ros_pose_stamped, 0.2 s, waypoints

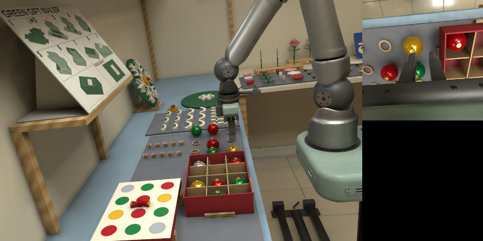R 357 -1 112, 0 0 -100, 1 100 0, 21. Base. Camera 384 972 551, 13 -93 -35, -99 -8 -14
pose: {position: {x: 0.3566, y: -0.0014, z: 0.1116}, orientation: {x: -0.005, y: -1.000, z: -0.002, w: 0.000}}
gripper: {position: 0.0212}
base: {forward: 0.0000, left: 0.0000, turn_left: 0.000}

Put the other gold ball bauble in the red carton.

pose: {position: {x: 0.3561, y: -0.0202, z: 0.1006}, orientation: {x: -0.004, y: -1.000, z: -0.001, w: 0.000}}
